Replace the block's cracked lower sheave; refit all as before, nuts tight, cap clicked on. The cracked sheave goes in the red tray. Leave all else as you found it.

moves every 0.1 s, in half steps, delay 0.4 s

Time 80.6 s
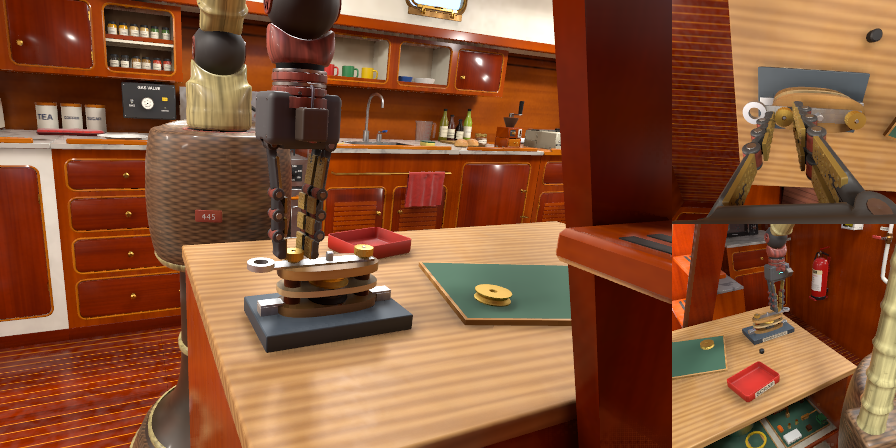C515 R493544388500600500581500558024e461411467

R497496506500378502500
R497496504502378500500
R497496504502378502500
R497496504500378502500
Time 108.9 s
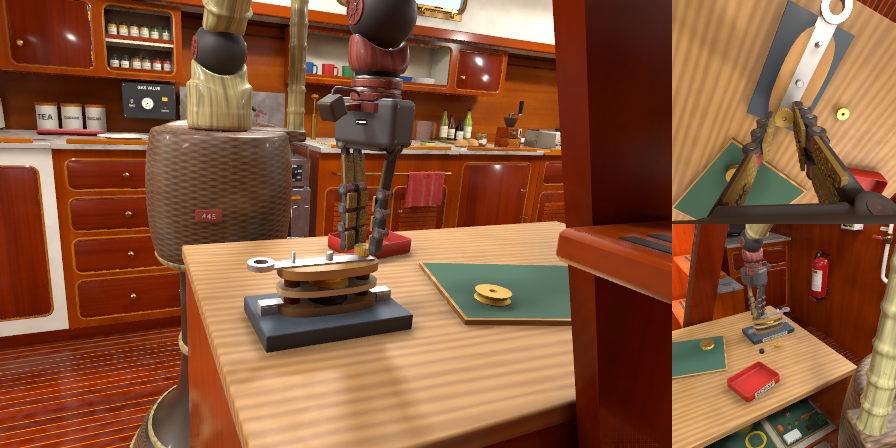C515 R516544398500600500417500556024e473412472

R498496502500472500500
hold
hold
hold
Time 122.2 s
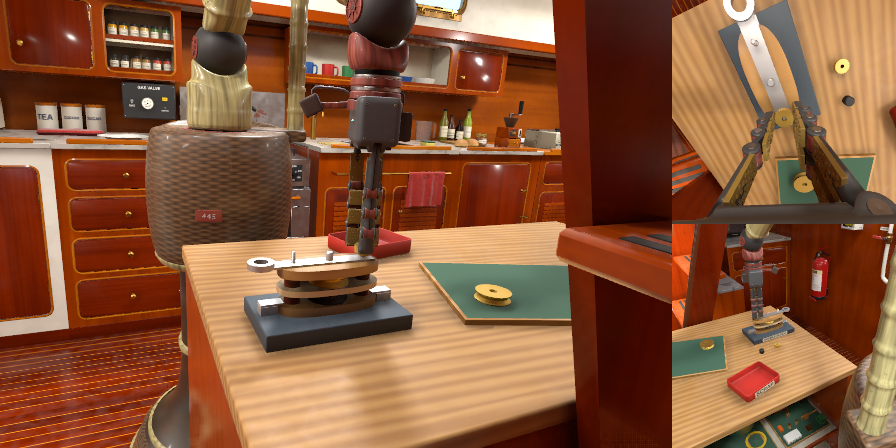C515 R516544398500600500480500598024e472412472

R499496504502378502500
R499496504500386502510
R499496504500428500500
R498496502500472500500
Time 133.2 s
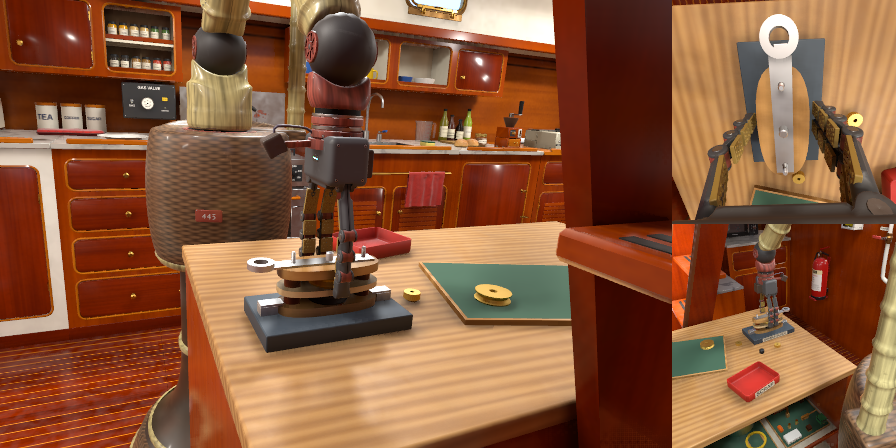C515 R504555394500600500460500592076e468418466

hold
hold
hold
hold
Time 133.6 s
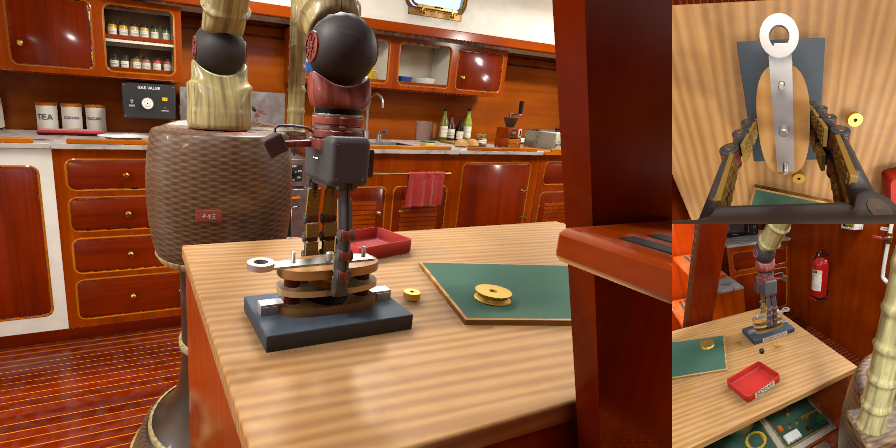C515 R504555394500600500460500592059e468418466

R498482502
R498466502
R498454502
R496452503
R496450503
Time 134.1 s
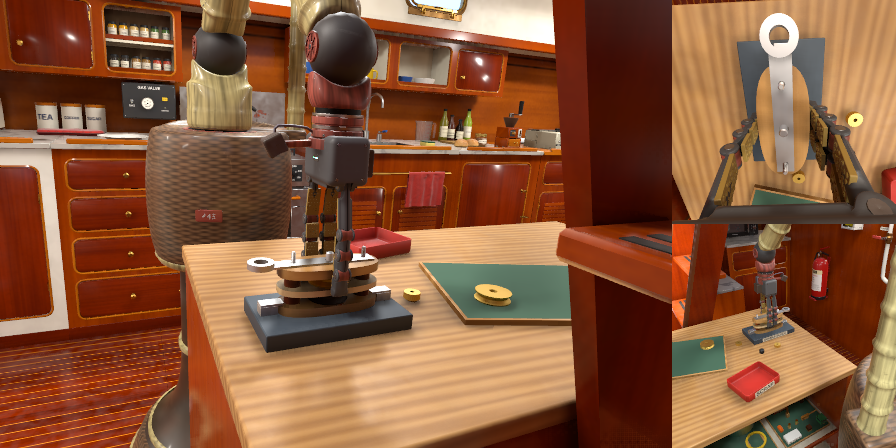C515 R504555394500600500460500592059e468418466

R498454502
R498458502
R498464502
R498476502
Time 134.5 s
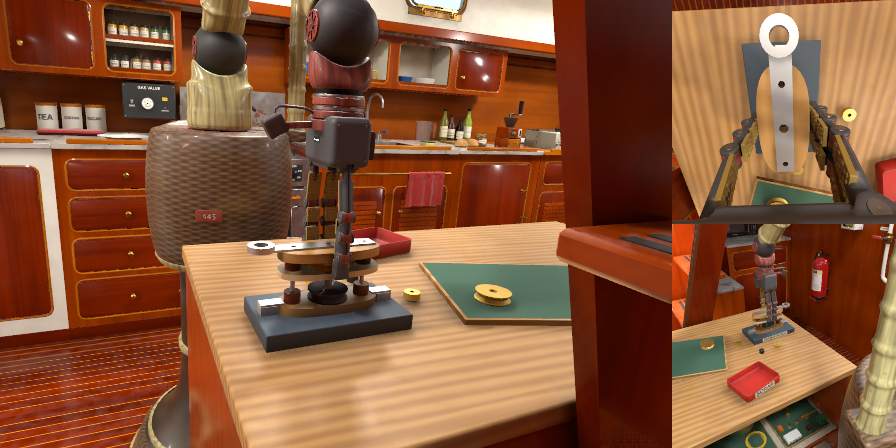C515 R504549394500600500460500592059e467414469

R498486500
hold
hold
R504484487
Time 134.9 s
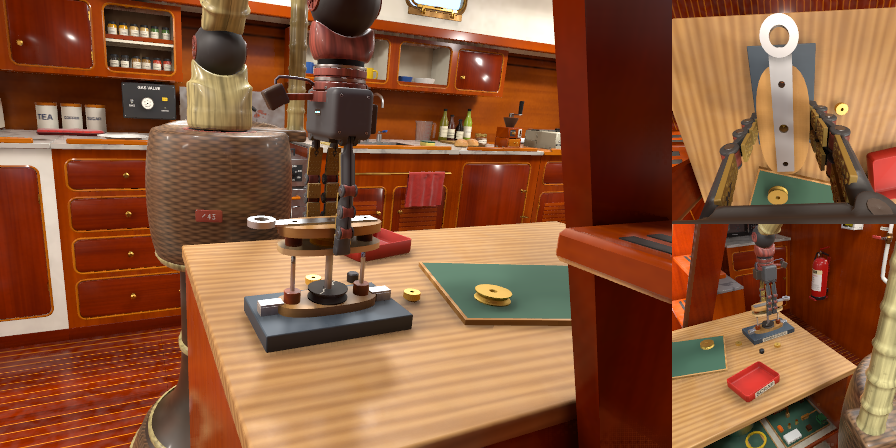C515 R504541394500600500460500592059e466410471

R514474470
R525472446
R533484433
R536504425
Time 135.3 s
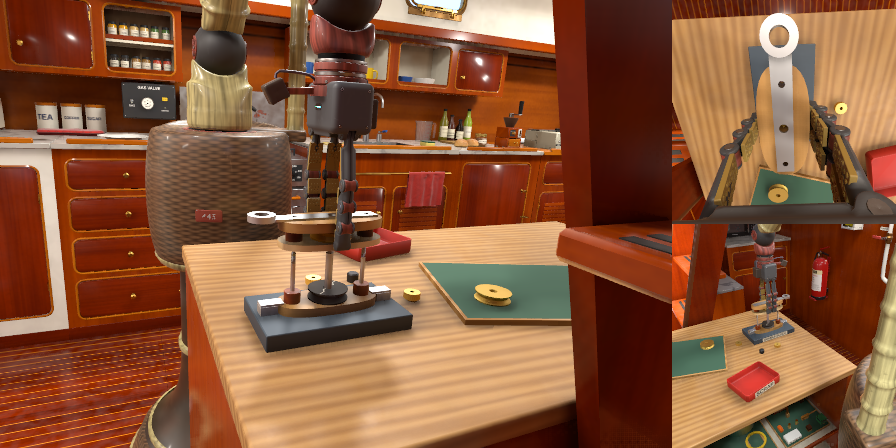C515 R505540394500600500460500592059e466410471

R535526429
R528548440
R524562450
R516574466
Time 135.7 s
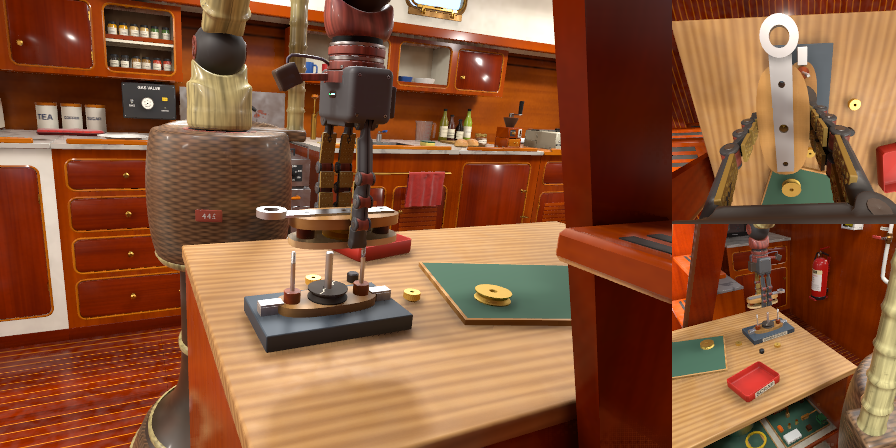C515 R510536383500600501460499592059e469416466

R511578478
R505574489
R501562496
R498540500
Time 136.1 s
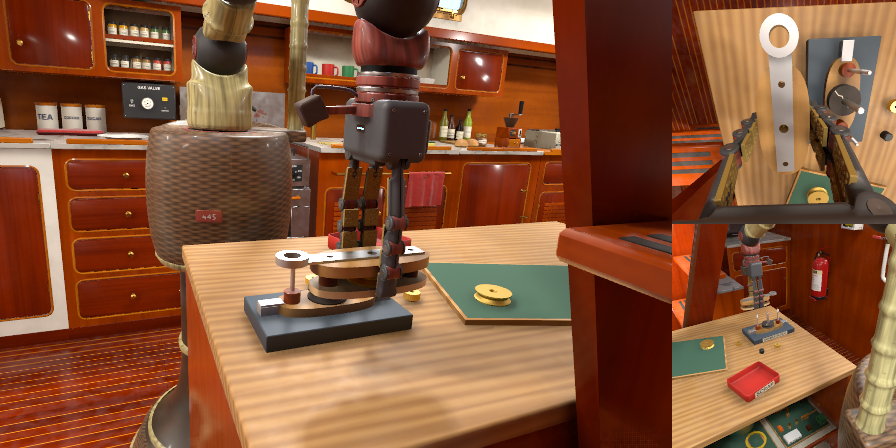C515 R517547369499600501460499592059e474435456

R496520503
R496506503
R499506504500502500517
R499502504
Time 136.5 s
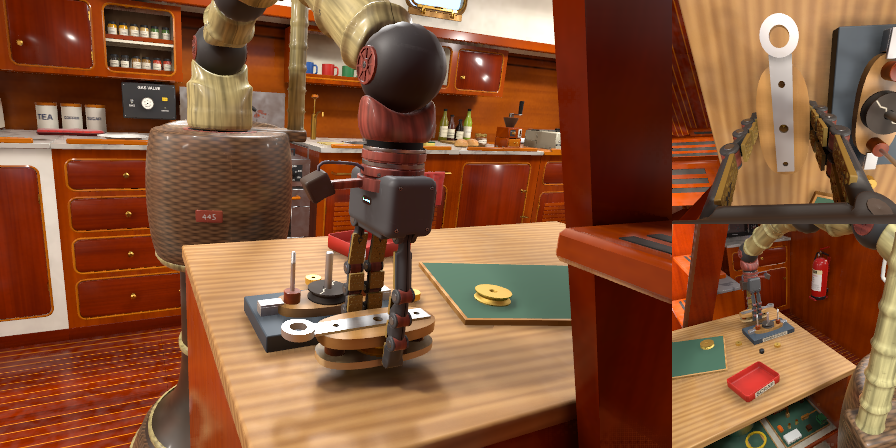C515 R519563365500600500460500592059e476449451

R499500504500500500500
hold
hold
hold
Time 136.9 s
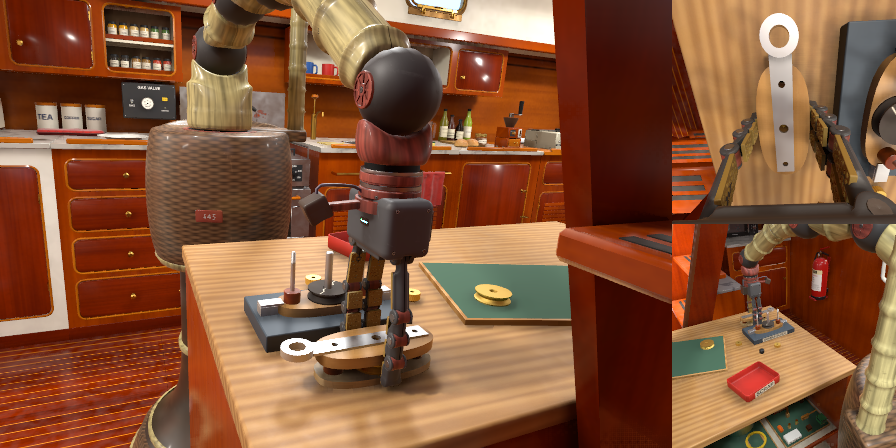C515 R519567365500600500461500592059e476452451

R496494503
hold
hold
hold
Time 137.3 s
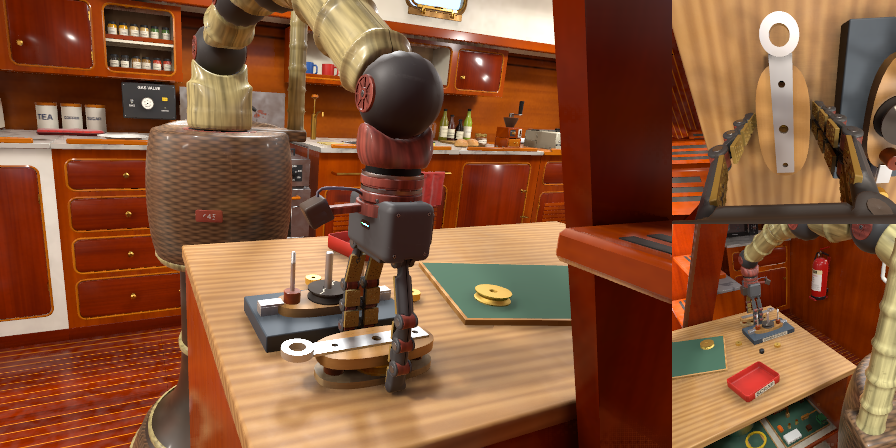C515 R519568365500600500461500592076e476453451

hold
R497476504
R497454504500500500494
R498436502
R495432507
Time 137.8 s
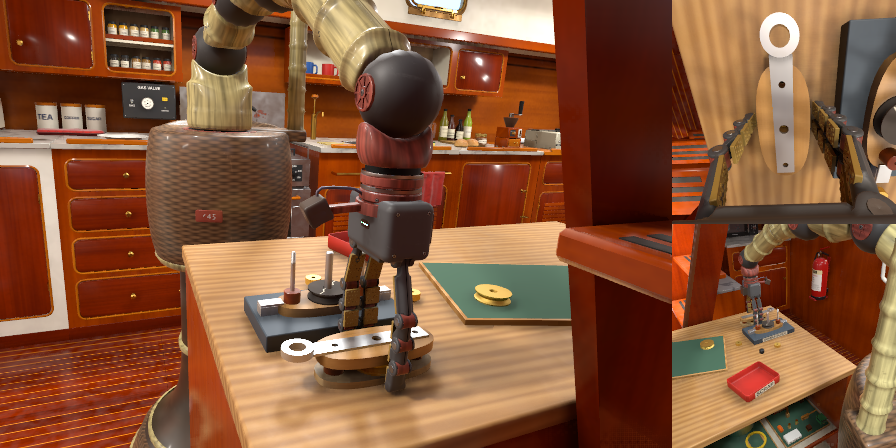C515 R519568365500600500461500592076e476453451

R489414520
R482398535
R471396556
R460410578
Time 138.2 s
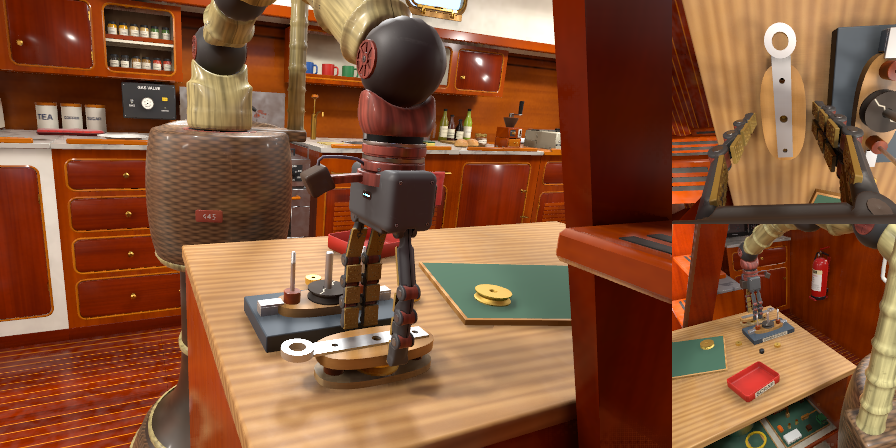C515 R519559365500600500461500592076e476448452

R452436593
R450466595
R458506578
R471538556
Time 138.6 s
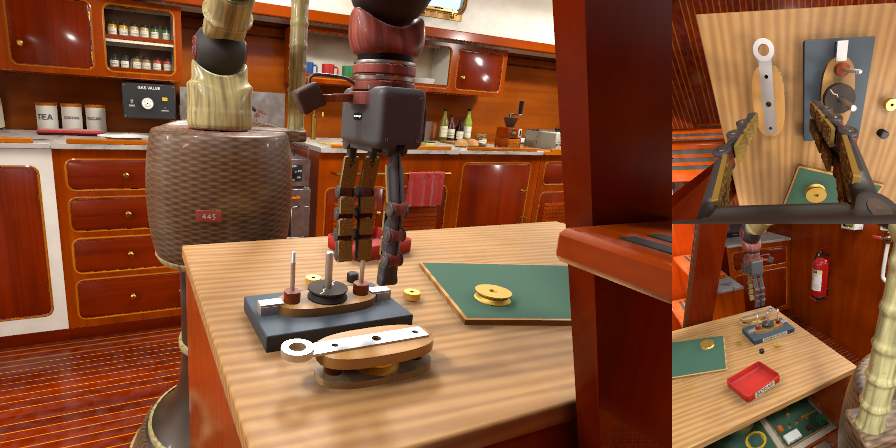C515 R515539374500600499461501592070e472428459

R484562530
R494570513502500500500
R497568504
R497564504
